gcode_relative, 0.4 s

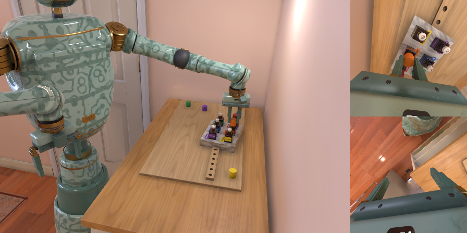R 345 -224 1028, 0 0 -100, 0 100 0, 110. L 542 465 976, -1 1 -100, -84 -55 0, 26. Base. Camera 1047 -494 1526, -59 67 -45, 75 66 0

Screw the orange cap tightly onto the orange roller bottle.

T2 G91 G1 X-0.9 Y0.1 Z-4.8 A-0.4 B0.0 C-49.6 S23.0
